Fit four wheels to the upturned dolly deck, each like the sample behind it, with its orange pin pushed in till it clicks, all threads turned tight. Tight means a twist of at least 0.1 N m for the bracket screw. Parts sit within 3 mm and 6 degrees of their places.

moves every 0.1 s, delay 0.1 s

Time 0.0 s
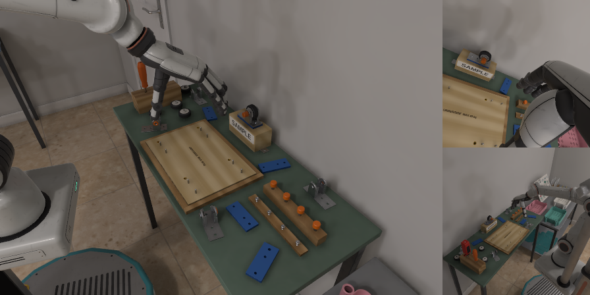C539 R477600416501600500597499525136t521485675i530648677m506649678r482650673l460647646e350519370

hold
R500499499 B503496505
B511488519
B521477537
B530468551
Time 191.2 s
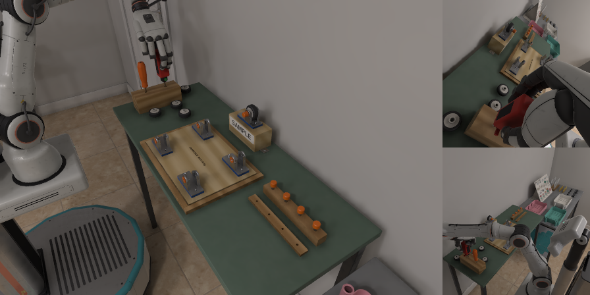C539 R440619538500600500551500414043t522533677i534596678m509597678r486557594l470555585e362549477

Rt500505500m500499500
Rt500501500i500499500m500499500
Rt500510498i499493499m500494498r500500498l500500498
Rt501521495i499488497m500488496r500500496l501500496
Rt502530491i498485496m499484494r500500496l501501496
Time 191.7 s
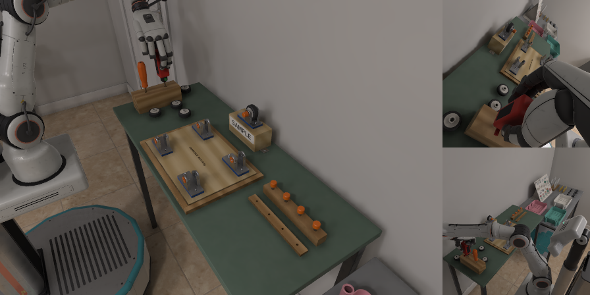C539 R440619538500600500551500414039t522536677i533596678m509596678r486557594l470555584e362549477

Rr500500496l501501496
R500495499t502530491i498485496m499484494r500500496l501501496
R500491499r500500496
R499485499r500501496l500501497
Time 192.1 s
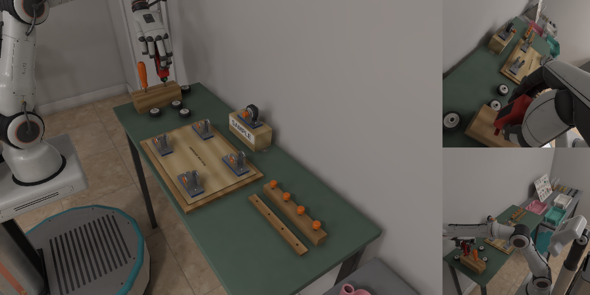C539 R440619538500600500551500414036t522537676i533594678m508595678r486557588l470557579e362549477

R499480499r499501496l500501497
R500474499
R500472499r499501497l500501497
R500471498
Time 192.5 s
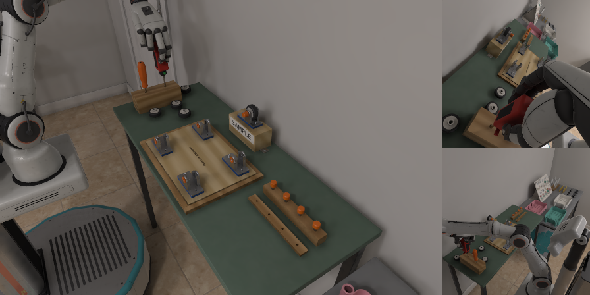C539 R440611538500600500551500414036t522537677i533594678m508595678r486558583l470558575e362549477

R499472498r500502498l500501498
R500476499
R500480499r500502499
R500486499
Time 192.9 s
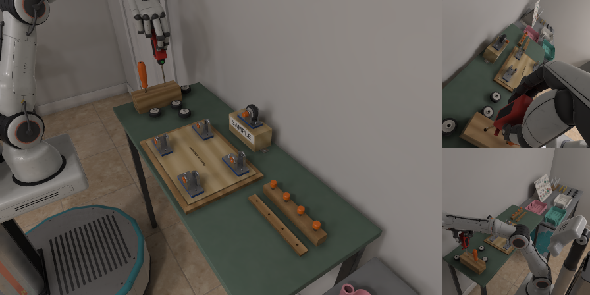C539 R440600538500600500551500414036t522537677i533594678m508595678r486559581l469559573e363550478

R500490498
hold
hold
hold
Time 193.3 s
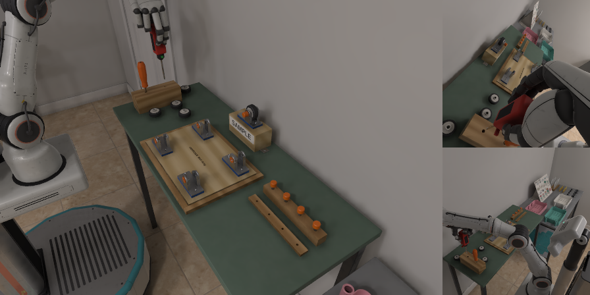C539 R440596538500600500551500414036t522537677i533594678m508595678r486560580l469559572e363550479

hold
R503498491500497500500
R509498482500493500500
R515496471500488500500
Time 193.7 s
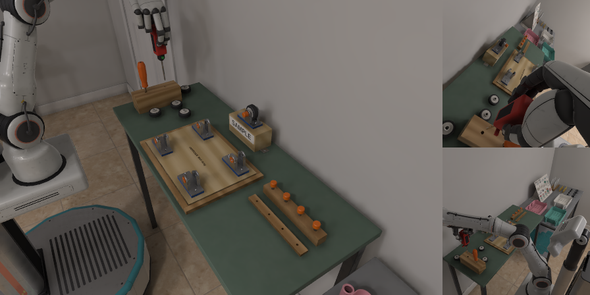C539 R441596536500600500554500416036t522537677i533594678m508594678r486560580l469559572e363549477

R519497464500483500500
R521497460501479500500
R521498460501477500500
R520498462500477499500
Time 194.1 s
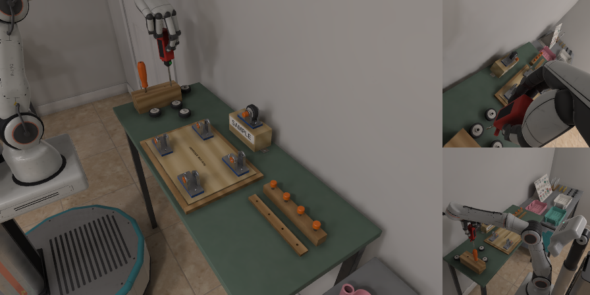C539 R450596521498600500575501434036t522537677i533594678m508594678r486560580l469559572e357543464

R520498462500476499500
R520498462501476499500
R520498462501476499500
R520499462500475499500
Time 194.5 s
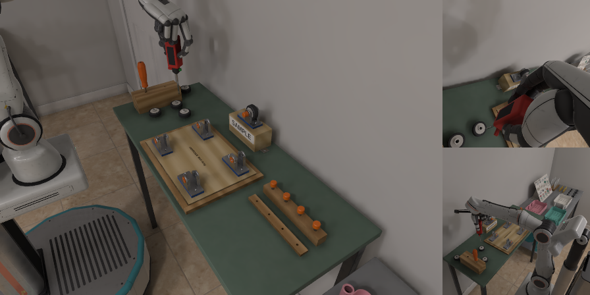C539 R460596506498600499594502465036t522537677i533594678m508594678r486560580l469559572e349540450

R520501462500476499500
R520502462501478499500
R520504463501480499500
R518506467500483498500
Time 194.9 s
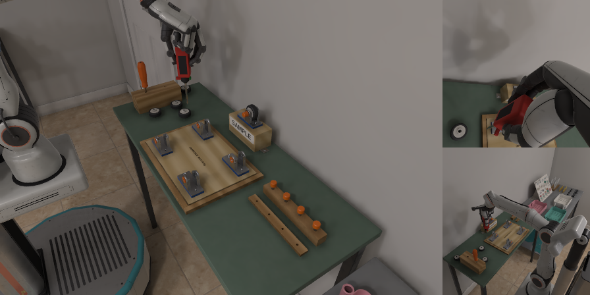C539 R469598490497600499600503500036t522537677i533594678m508594678r486560580l469559572e344539445

R515509472500486498500
R509511481500491499500
R504512491500496499500
R501511497
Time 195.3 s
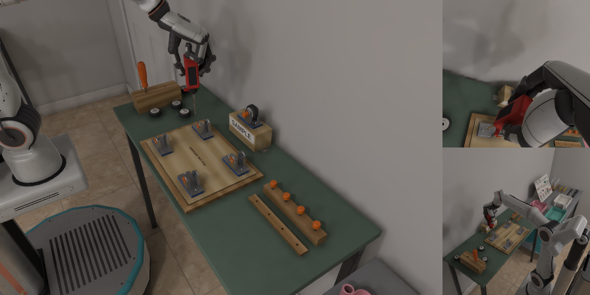C539 R476603480498600498598502519036t522537677i533594678m508594678r486560580l469559572e345540444

R500507499500500499500
R499503500
hold
hold
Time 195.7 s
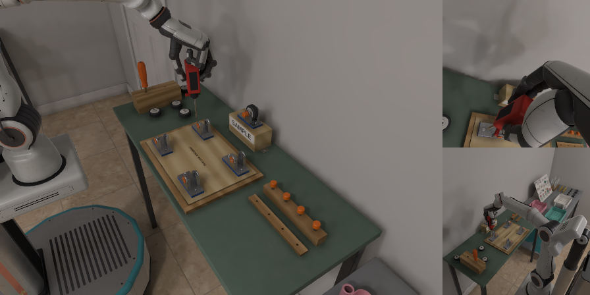C539 R476607480499600498598501519036t522537677i533594678m508594678r486560580l469559572e345540444

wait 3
R499498500
hold
R499498500
hold
hold
R501503500
R502507501
